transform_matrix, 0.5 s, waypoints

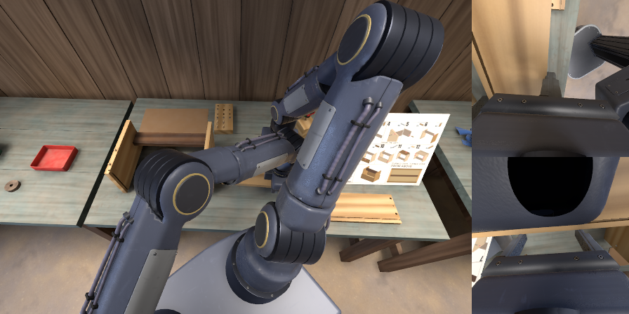R 299 -425 187, 4 -3 -100, 67 74 1, 100. L 200 -337 178, -2 4 -100, -73 68 4, 0. Base. Head -38 56. Camera 25 -42 833, 44 -34 -83, -61 -79 0
right matrix: -0.738 0.674 0.042 0.299 0.673 0.739 -0.030 -0.425 -0.051 0.006 -0.999 0.187; gripper: 0.100
left matrix: -0.679 -0.734 -0.020 0.200 -0.734 0.678 0.036 -0.337 -0.013 0.039 -0.999 0.178; gripper: 0.000
base: 0.000 0.000 0.000
head: -0.655 0.977

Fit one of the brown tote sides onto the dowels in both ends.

right matrix: -0.735 0.678 0.004 0.291 0.678 0.735 0.003 -0.417 -0.001 0.005 -1.000 0.183
left matrix: -0.677 -0.736 0.004 0.213 -0.736 0.677 0.002 -0.346 -0.004 -0.002 -1.000 0.182
base: 0.000 -0.001 0.000
head: -0.653 0.977
